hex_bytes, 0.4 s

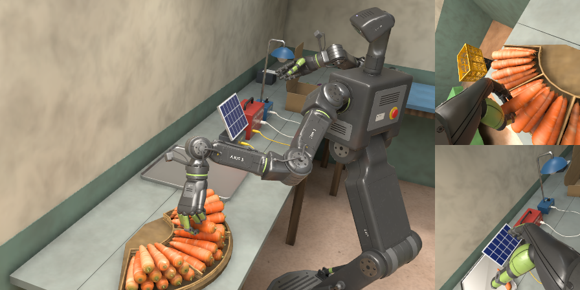R 323 526 1969, -82 49 -30, -21 24 95, 96, tips 15 -12 123, 21 106 124, 4 106 125, -13 107 122, -28 104 102. L 15 774 1177, 38 91 17, 43 -33 84, 25, tips 15 -27 124, 24 -65 125, 6 -67 125, -11 -43 56, -22 -42 51. Base. Camera 915, 4 41 91, 100 -9 0

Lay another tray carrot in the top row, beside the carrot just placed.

8008008008008008000008008008008008008008008008008008008008008008007E07BE81C7F07F47D6E45800800800800800800800800800800800800800800800800800800
